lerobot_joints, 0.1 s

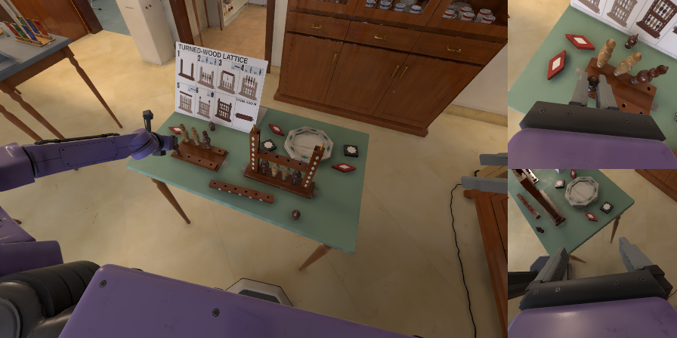R joints 126 97 61 97 98 82 -77, 495 -452 286, 45 54 -71, 76 -65 0, 94. L joints 110 73 40 103 28 35 65, 585 432 96, 70 9 -71, 12 -99 0, 19. Torso joints 752. Base. Camera 120 14 696, 55 11 -83, 20 -98 0
{"right_j1.pos": 126.4, "right_j2.pos": 97.4, "right_j3.pos": 61.5, "right_j4.pos": 96.9, "right_j5.pos": 97.8, "right_j6.pos": 82.2, "right_j7.pos": -76.9, "right_grip.pos": 100, "left_j1.pos": 109.7, "left_j2.pos": 73.5, "left_j3.pos": 40.1, "left_j4.pos": 102.8, "left_j5.pos": 27.5, "left_j6.pos": 34.7, "left_j7.pos": 64.8, "left_grip.pos": 20, "t1.pos": 751.6, "forward.pos": 0.0, "left.pos": 0.0, "turn_left.pos": 0.0}

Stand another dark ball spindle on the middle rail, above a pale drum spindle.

{"right_j1.pos": 126.4, "right_j2.pos": 97.4, "right_j3.pos": 61.5, "right_j4.pos": 97.0, "right_j5.pos": 97.8, "right_j6.pos": 82.2, "right_j7.pos": -76.9, "right_grip.pos": 100, "left_j1.pos": 111.6, "left_j2.pos": 74.2, "left_j3.pos": 39.6, "left_j4.pos": 103.6, "left_j5.pos": 29.3, "left_j6.pos": 35.7, "left_j7.pos": 62.3, "left_grip.pos": 0, "t1.pos": 751.6, "forward.pos": 0.1, "left.pos": 0.0, "turn_left.pos": 0.0}
